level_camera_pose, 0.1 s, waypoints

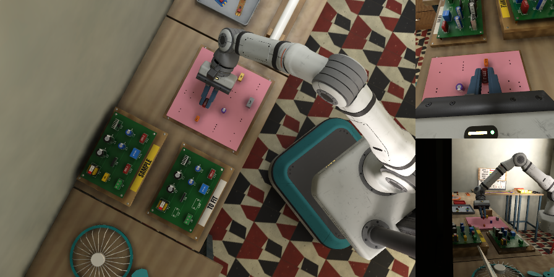R -11 1372 239, -36 64 -68, -89 0 46, 12. Camera 1430, 0 100 9, 100 0 0
R497843310464564432411500546012

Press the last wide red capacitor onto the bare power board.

R495840299465564432411500546000
